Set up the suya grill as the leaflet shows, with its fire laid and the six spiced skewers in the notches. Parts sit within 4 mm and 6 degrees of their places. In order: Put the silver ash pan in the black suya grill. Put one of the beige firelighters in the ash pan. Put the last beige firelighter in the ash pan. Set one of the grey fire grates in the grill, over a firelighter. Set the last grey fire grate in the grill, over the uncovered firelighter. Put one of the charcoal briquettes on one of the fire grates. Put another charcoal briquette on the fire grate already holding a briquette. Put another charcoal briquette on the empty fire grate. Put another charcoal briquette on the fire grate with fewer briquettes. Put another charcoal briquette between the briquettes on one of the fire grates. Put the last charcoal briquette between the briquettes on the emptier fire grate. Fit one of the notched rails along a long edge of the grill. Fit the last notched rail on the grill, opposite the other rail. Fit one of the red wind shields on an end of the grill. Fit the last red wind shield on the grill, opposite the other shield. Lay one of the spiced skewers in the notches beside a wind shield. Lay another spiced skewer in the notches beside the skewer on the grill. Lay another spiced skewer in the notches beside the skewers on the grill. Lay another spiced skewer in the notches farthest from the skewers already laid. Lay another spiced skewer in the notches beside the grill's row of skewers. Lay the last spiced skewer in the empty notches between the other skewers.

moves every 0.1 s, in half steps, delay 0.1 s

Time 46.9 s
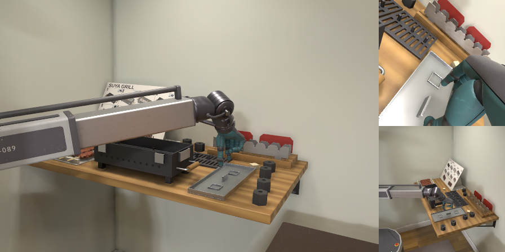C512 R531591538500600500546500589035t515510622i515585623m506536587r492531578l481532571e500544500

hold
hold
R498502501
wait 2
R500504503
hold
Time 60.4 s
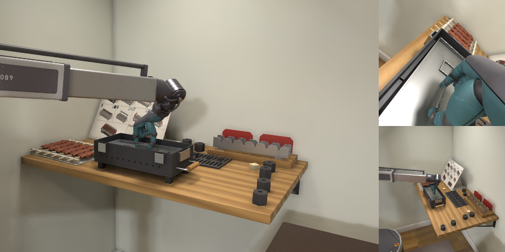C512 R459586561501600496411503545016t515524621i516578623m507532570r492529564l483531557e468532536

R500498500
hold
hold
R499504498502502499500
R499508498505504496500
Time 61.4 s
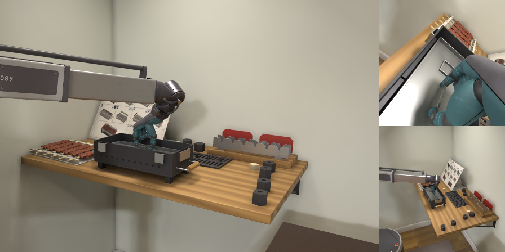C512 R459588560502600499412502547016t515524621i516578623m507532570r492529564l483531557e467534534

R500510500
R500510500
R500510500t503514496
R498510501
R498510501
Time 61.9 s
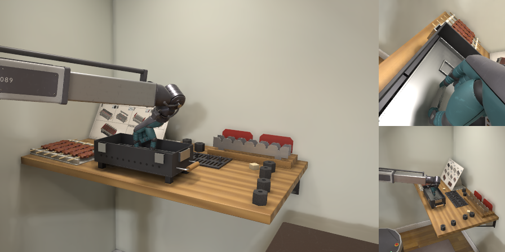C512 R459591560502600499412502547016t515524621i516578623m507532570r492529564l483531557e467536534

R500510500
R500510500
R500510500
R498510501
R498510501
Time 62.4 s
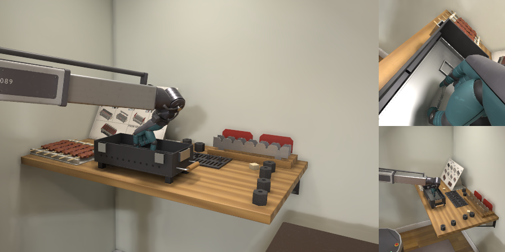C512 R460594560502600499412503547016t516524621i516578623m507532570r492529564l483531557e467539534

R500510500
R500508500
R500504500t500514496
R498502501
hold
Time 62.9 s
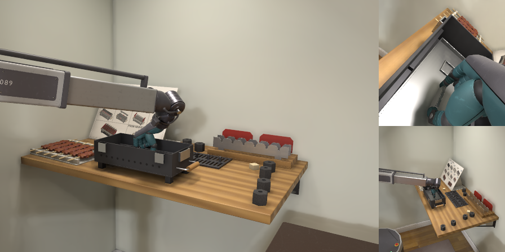C512 R459596560502600499412502547016t516524622i516578623m507532570r492529564l483531557e467541534

hold
R500500500
hold
R498494501500496500500
R497490502500492500500
R497492502
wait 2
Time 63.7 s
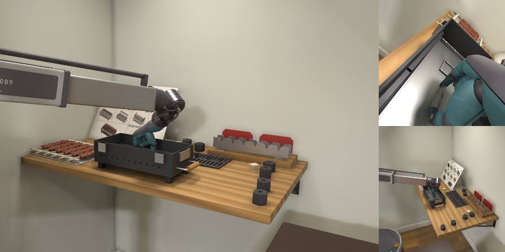C512 R459595561502600499410502544016t516524621i516578623m507532570r492529564l483531557e467540535

hold
R502502499501502502500
R503506500502506503500
R501508502
R500508500
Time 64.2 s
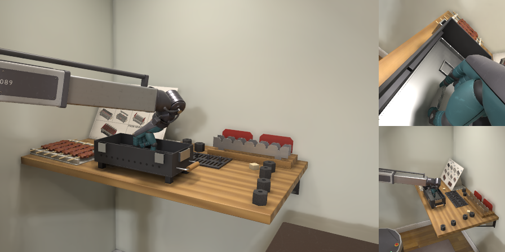C512 R459595561501600500411501545016t516524621i516578623m507532570r492529564l483531557e468541535

R500506500
hold
R500500500
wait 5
R500502500t500507499i500493500r500500499
Rt500499500i500499500r500500501l499500500
Ri500501500r499500500l499500500
Rr500500499l501500500
Rt500499500r500500499l501500500
Ri500501500
Rt500495500i500505500m500500501r500500501l500500501
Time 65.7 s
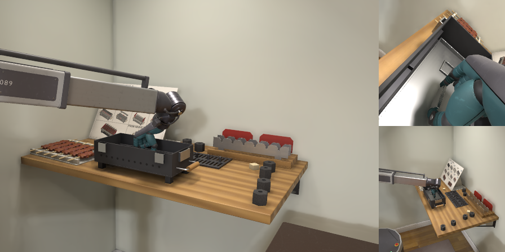C512 R459596561501600500411501546019t515522622i515580623m507532570r492529564l483531556e468541534

Rt500491500i500506499m500501508r500501507l500499505
R498502501i500504500m499501511r500501506l500500509
Ri499500500m499502511l500501510
Rt500497500i500498500m499503508r499501503l500502508
Ri500497500r499501503l500501506
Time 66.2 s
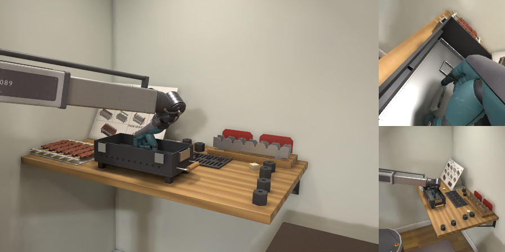C512 R459596561501600500411501546031t515513622i515585623m506534582r492530571l482531565e468541534

Rm500501503r499501503
Rm500501502r500501503
Rl501501502
R500498500r500500502
R500488500m500500501
R498468501t500502500i500495500
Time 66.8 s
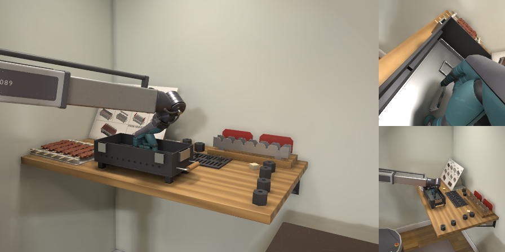C512 R459595561501600500411501546032t515512622i515583623m506536586r491531578l482532570e468541534

R495448504t500503500
R487436513500502500500t500503500
R471432528500504500500t500503500
R457442539500506500500t500503500
R453462544501508502500t500499500i500498500
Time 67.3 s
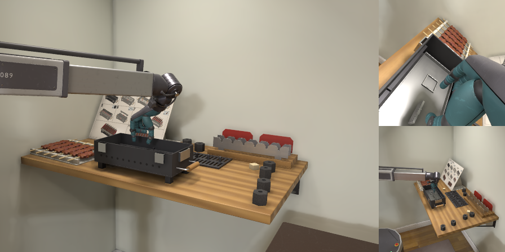C512 R455579565501600500412501548026t515516622i515578623m506536587r491531578l482532570e464528536

R458480540501508502500t500503500i500493500m500500498r500500498l501500499
R471492528t500499500i499500500m500501500r500500499l500500501
R484500515500502500500i499500500l500500501
R494502505t500501500i500503500m500500501
R498502501
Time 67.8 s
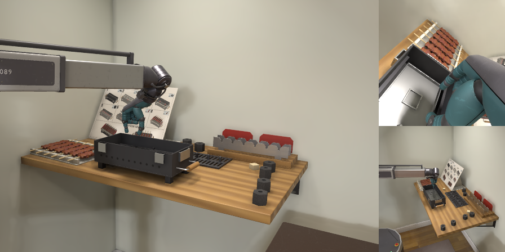C512 R447575572501600500415501552025t515516622i515576623m506537587r491531578l481532570e456523542

hold
hold
B500497500
B499490500
B497479500
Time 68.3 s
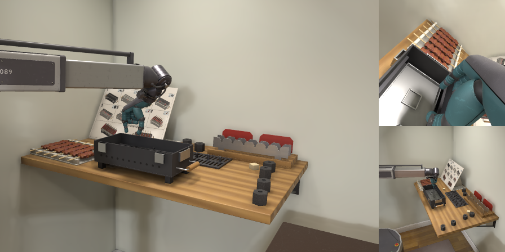C512 R447575572501600500415501552024t515518622i515577623m506536587r491531578l481532571e456523542

B496468500
B495459500
B494452500
B493446500
B493444500
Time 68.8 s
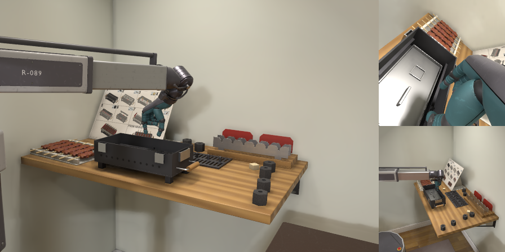C512 R469575568501600500415501552024t515518622i515577623m506536587r491531578l481532571e475523539

B493443500
B494445500
B494448500
B494454500
B495463500
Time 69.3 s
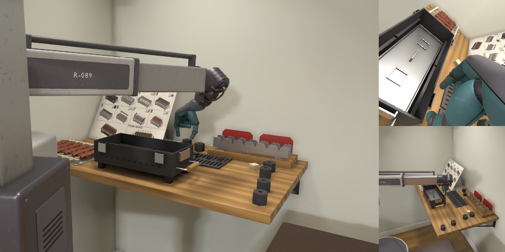C512 R498575563500600500415500552024t515518622i515577623m506536587r491531578l481532571e505523533

B497474500
B498485500
hold
hold
hold
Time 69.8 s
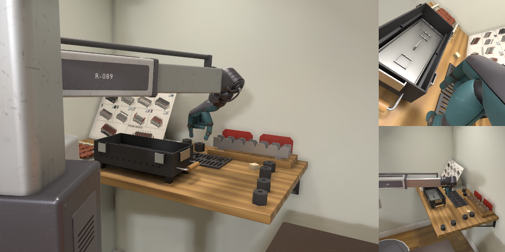C512 R508575561500600500415500552024t515518622i515577623m506536587r491531578l481532571e517523531

hold
R492502509500502500500
R478500520500504500500
R460500536500506500500
R444504552500508500500
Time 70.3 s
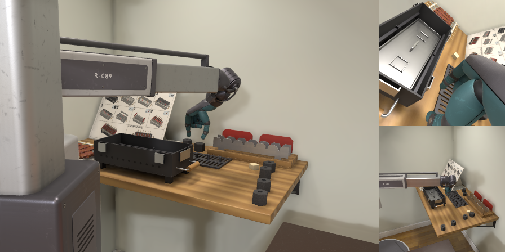C512 R504575564501600500416500554024t515518622i515577623m506536587r491531578l481532571e515523532

R433508560500510500500
R425512566500512500500
R423514570501512502500
R423514570501512502500
R425514569502512499500
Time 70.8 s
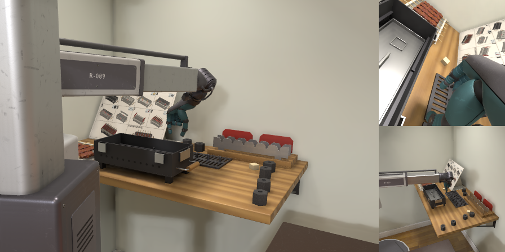C512 R485577581500600499422500562024t515518622i515577623m506536587r491531578l481532571e498524545

R423514570502512499500
R425514569501512502500
R423516570501512502500
R425518569503512500500
R423522568503514500500
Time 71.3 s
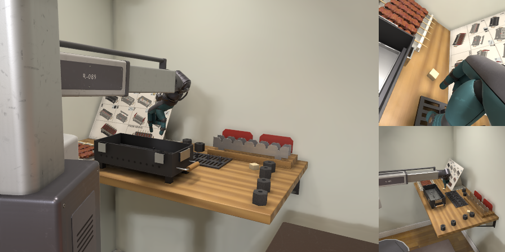C512 R464580600500600499429501570024t515518622i515577623m506536587r491531578l481532571e479527560

R425528566501512502500
R431536564501510502500
R442546556502508499500
R452552543502506499500
R471546525
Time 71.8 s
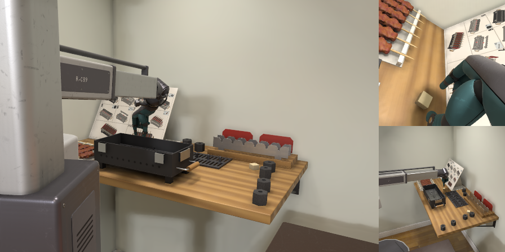C512 R446590617500600499436501577024t515518622i515577623m506536587r491531578l481532571e461535574

R492532509
R497520502
hold
hold
hold
hold
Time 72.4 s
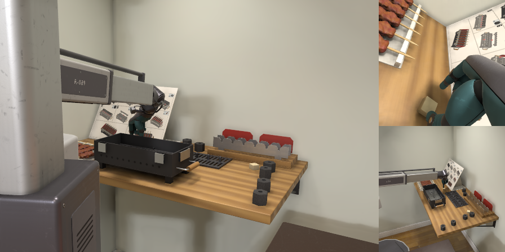C512 R443596619500600500437500577024t515518622i515577623m506536587r491531578l481532571e457541577

R502502499
hold
R503502500
hold
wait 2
R503510498500502500500
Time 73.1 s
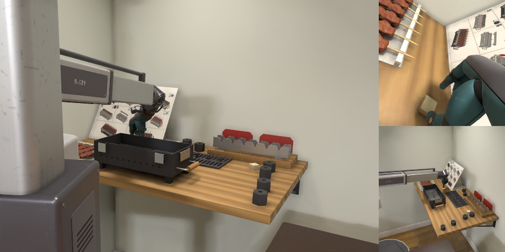C512 R444596619500600500437500577024t515518622i515577623m506536587r491531578l481532571e458541576

R505520496
R503530498
R502536499
R502532499
R500522500
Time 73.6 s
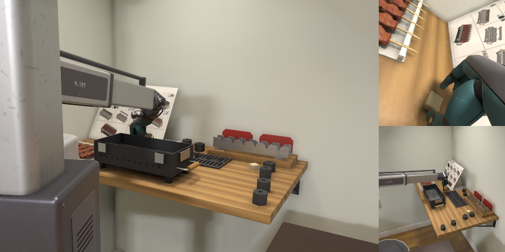C512 R444601619500600500437500578024t515518622i515577623m506536587r491531578l481532571e458546576

R501512502
hold
R500502500
Rt500501500i500498500
Rt500504500i500495500
Rt500504500
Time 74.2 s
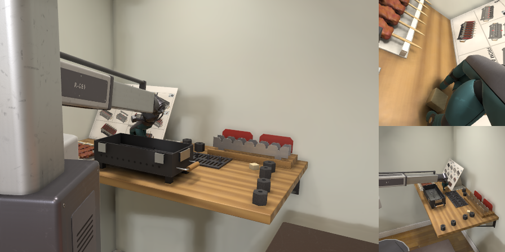C512 R444604619500600500437500578023t515518622i515577623m506536587r491531578l481532571e458549576

Rt500504500i500496500
Rt500503500i500497500
Rt500503500i500497500
Rt500503500i500497500
Rt500504500i500497500
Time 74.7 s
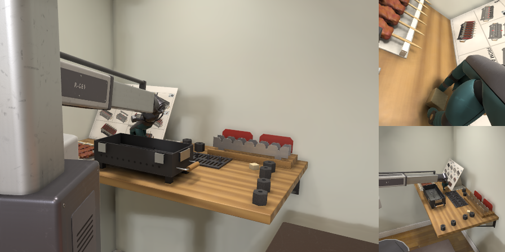C512 R444604619500600500437500578015t515523622i515570623m506536587r491531578l481532571e458548576

Rt500504500i500496500
Rt500504500i500496499
Rt499500500i500499500
Rt500505498i501494499m500500499l501500499
Rt501511497i502488498m500498496r500499496l502500497
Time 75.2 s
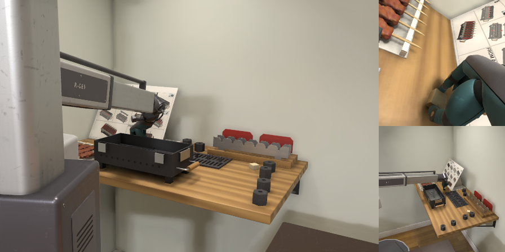C512 R444604619500600500437500578010t515526622i515567623m506536587r491531578l481532571e458548576

Rt502515496i502485497l502499496
Rm500498496r500499496l502499496
Rt501515496i501485497m500498496r500499496l502499496
Rm500498496r500499496l501499496
Ri502485497m500499496r500499496l501499496
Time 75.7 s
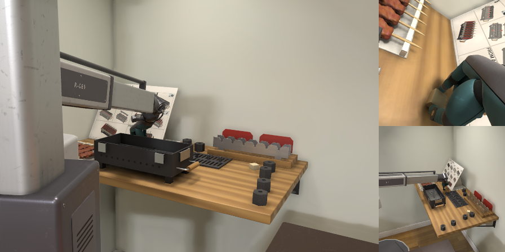C512 R444604619500600500437500578007t515528622i515566623m506534582r492530573l483531565e458548576

Rm501499496r500499496l501500496
R500500500i502487497m501499496r500499496
R500490500m500499496r500499496l501500498
R500478500m500499496r500499496l500501498
R500456497502498499500
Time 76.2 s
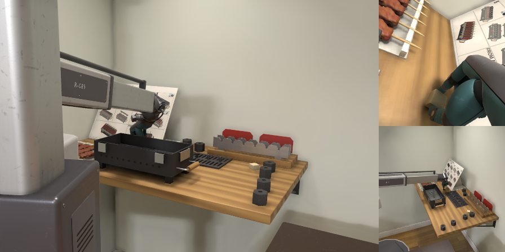C512 R444603619500600500437500578006t515527622i515565623m507532575r492529568l484530559e458548576

R499436493500494500500m500500497r500500497l500501499
R499418483500488500500
R499408470500484500500
R497412451498482501500t502515495m500501498r500501498
R497424431498482501500
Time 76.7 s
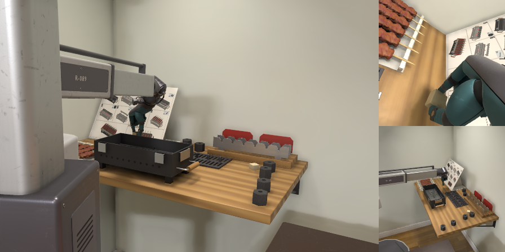C512 R444584615501600501431500573006t515527622i515565623m507532571r492528565l483531557e459531573

R496448414498482501500
R496468401498480501500
R494488395498480501500
R494504395498480501500
R495528400498480501500
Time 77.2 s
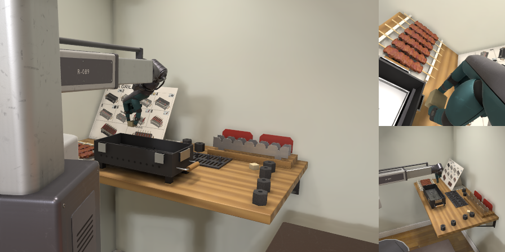C512 R443570591500600501420500559007t516527622i515564623m507533570r492529564l483531557e459519553

R495550410497482500500
R498570436497484500500
R499580463498488501500
R500566484
R501542494
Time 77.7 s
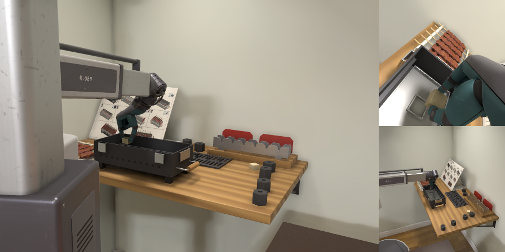C512 R442584571500600501411499546007t516527622i515564623m507533570r492529564l483531557e459530538

R500522500
hold
hold
hold
R496512501500500497500
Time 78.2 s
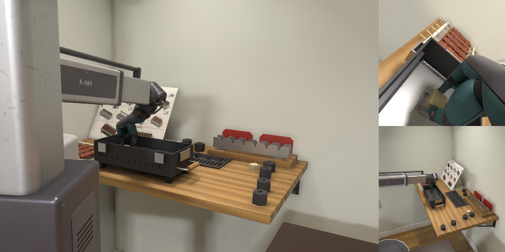C512 R442589570500600501411499546007t516527622i515564623m507533570r492529564l483531557e460535537

R492522503502502496500
R494526502
R498524501
R498522501
R498520501
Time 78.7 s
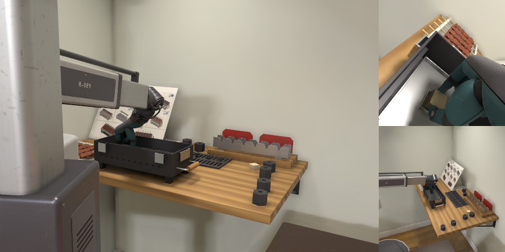C512 R440594570502600501412501547007t516527622i515564623m507533570r492529564l483531557e458539537

R500512500
hold
hold
R500502500
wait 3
R501504502t500510498i501493499
Rt500502500i500499500r500500499
Rt500499500i500501500r500500499
Rr499500500
Rt500499500i500501500r499500500
Rr500500499
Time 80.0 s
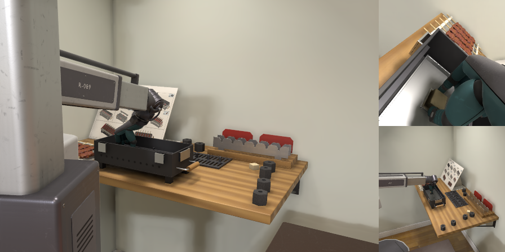C512 R440596570502600501412501547010t516525622i515566623m507533570r492529565l483531557e458540537

R500502500t500496499i499504500r501500500
Rt500494500i500510500m500502505r500500503l500500502
Ri500508500m500501510l500500508
Rt500498500i500504500m500500510r499501509l500500506
Rt500501500m499502509l500501509
Rl500501506
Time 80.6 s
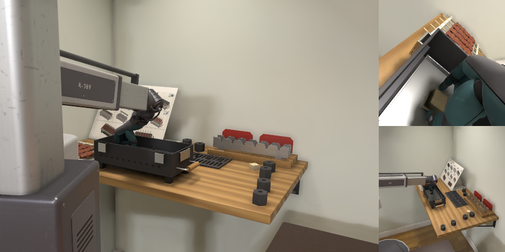C512 R440595570502600501412501547020t515519622i515575623m507534579r492529570l483531562e458540537

Rm499502504r500501503l500501506
Rm500501503r500501502l500501502
Rr499501502l500501502
Rm500501502l500501502
hold
R500498500
R500488500
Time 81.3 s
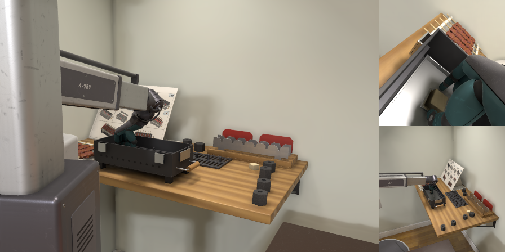C512 R440595570502600501412501547020t516520622i515575623m506536586r491531578l482532570e458540537

R503472500500502500500t500498500i500502500
R510446500500504500500t500497500i500503500
R523428500500510500500
R544430501500520500500
R561442503500530500500
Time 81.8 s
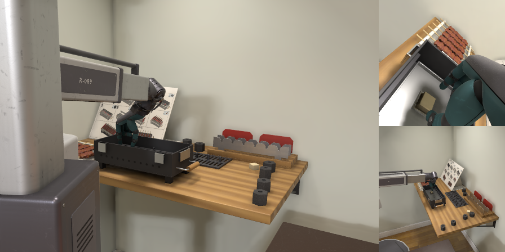C512 R443584570502600502414501550023t515518622i515577623m506537587r491531578l482532570e459530536

R566462504498534501500
R565478502498534501500
R564486504500536500500
R565492502502536499500
R566496504499536498500
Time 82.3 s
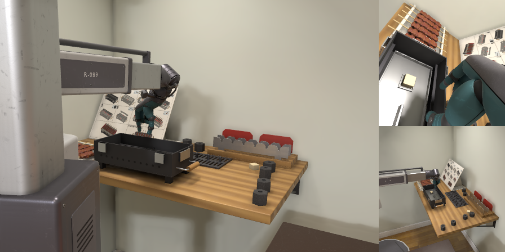C512 R460573571501600501433500574024t515518622i515577623m506537587r491531578l482532570e470521530

R566500504499536498500
R566502504500536500500
R567504501500536500500
R565504502502536499500
R565506502502536499500
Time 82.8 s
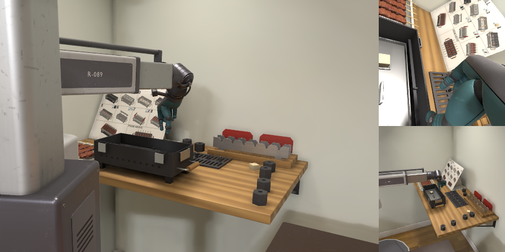C512 R478572572501600500462501593024t515518622i515577623m506537587r491531578l482532570e479521526

R565506502499536498500
R566506504499536498500
R566504504502534499500
R565504502502536499500
R565506502499536498500
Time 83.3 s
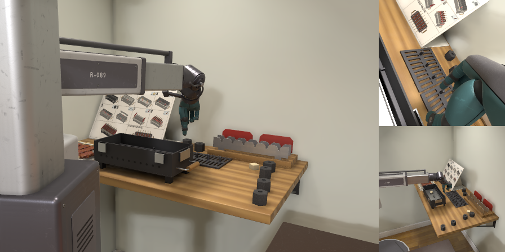C512 R497573572501600500496500600024t515518622i515577623m506537587r491531578l482532570e488521524

R565506502499536498500
R566504504500536500500
R564504504500536500500
R566506504499536498500
R566506504500536497500
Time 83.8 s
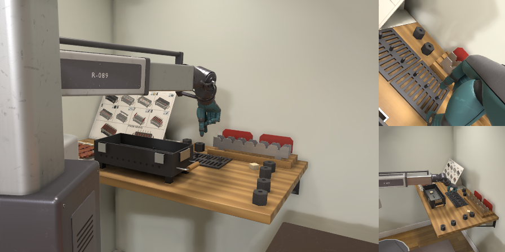C512 R515573573500600499530501595024t515518622i515577623m506537587r491531578l482532570e496521526

R565504502502536499500
R564506504500534500500
R564508504499534498500
R565510502499536498500
R565512502499536498500
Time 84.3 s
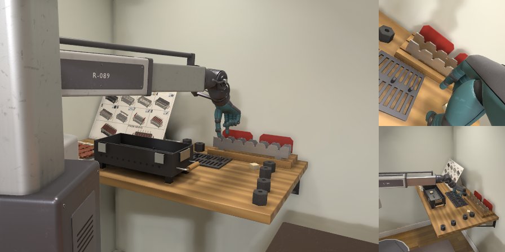C512 R533574574499600500560501580024t515518622i515577623m506537587r491531578l482532570e505522530

R564516504499536498500
R561520503499536498500
R562528502502536499500
R564540504502536499500
R561554503499532498500
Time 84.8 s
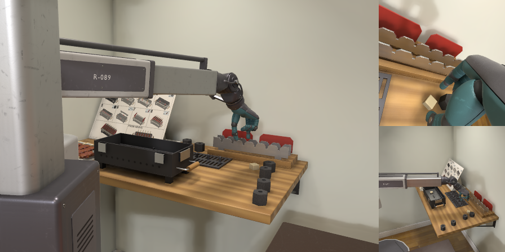C512 R551579574499600500583501555024t515518622i515577623m506537587r491531578l482532570e515526536

R548570503499524498500
R530570502499516498500
R514554502
R503532500
R500516500
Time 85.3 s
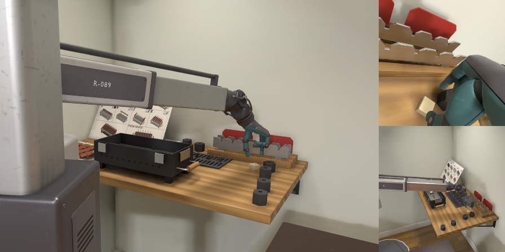C512 R562594575499600500593501538024t515518622i515577623m506537587r491531578l482532570e523540542

R498506501
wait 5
R498502501
hold
hold
hold
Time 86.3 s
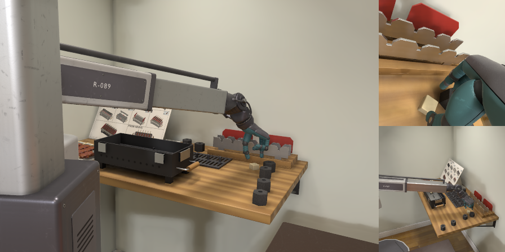C512 R562596575500600500593500538024t515518622i515577623m506537587r491531578l482532570e522541542

R500512497
R499522496500498500500
R499530496
R499534498
R500532500
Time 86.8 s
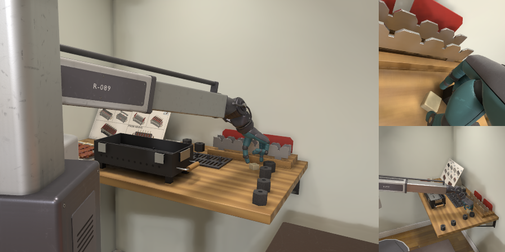C512 R562600574500600500592500539024t515518622i515577623m506537587r491531578l482532570e522545541

R500524500
R500512500
hold
Rt500503500i500495500
Rt500506500i500492500
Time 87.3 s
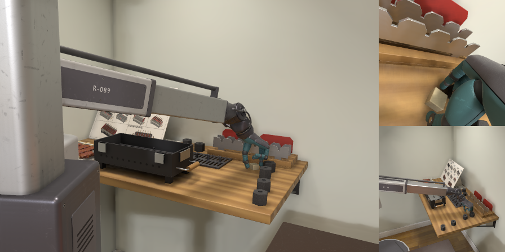C512 R562604574500600500592500539024t515518622i515577623m506537587r491531578l482532570e522549541

Ri500492500
Rt499504500i500492499
Rt499504500i500493499
Rt500504500
Rt501500500i500502501
